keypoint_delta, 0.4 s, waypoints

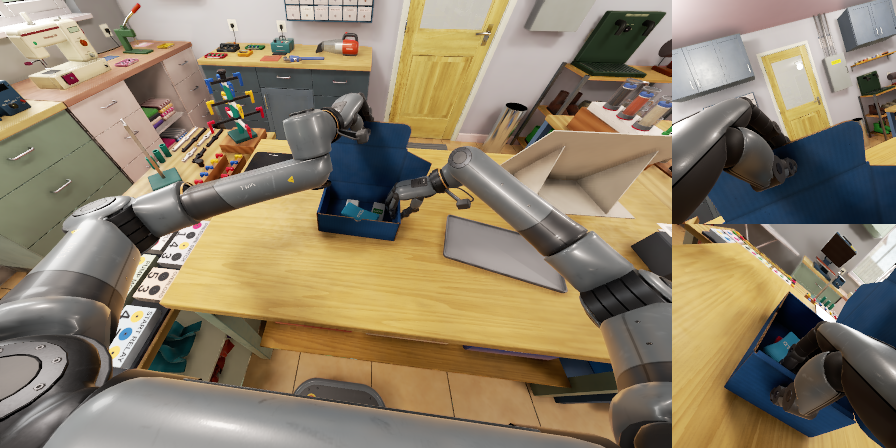R 182 497 451, -16 99 2, -97 -16 19, 5, tips 17 34 123, 24 54 124, 6 55 124, -13 56 121. L 76 274 538, 51 73 46, -14 60 -79, 0, tips 18 -39 123, 24 -54 125, 6 -52 124, -13 -50 121. Base. Head 7 50. Camera 563, 0 77 64, 100 0 0

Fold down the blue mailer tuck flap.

R500500500496499501505501500t502517494i499490496m500495498r500496499 L503538457489467555488459548t500486495i499514495m500502499r500503498 B500500500
